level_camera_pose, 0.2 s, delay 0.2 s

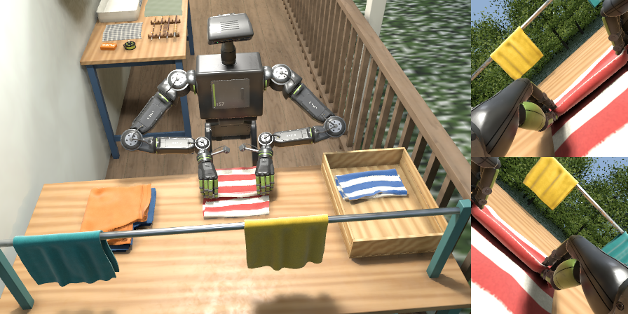R -127 1281 1216, 7 84 -53, 22 -53 -82, 0, tips 16 37 124, 23 53 127, 1 50 126, -13 47 122, -28 49 109. L 67 1278 1229, -2 85 -53, 12 52 84, 0, tips 16 -39 124, 22 -54 127, 3 -51 127, -13 -47 122, -27 -49 110. Base. Camera 2119, -2 66 75, 100 3 0
R468820554507584447522447418000t500500500i500500500m500500500r500500500l500500500 L517820557498585447512552584000t500500500i500500500m500500500r500500500l500500500 B500500500

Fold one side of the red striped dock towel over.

R468821555507584446522446419000t504537480i495474487m504488494r500501500 L517821558499585447513553584000t504462479i497526487m502514492
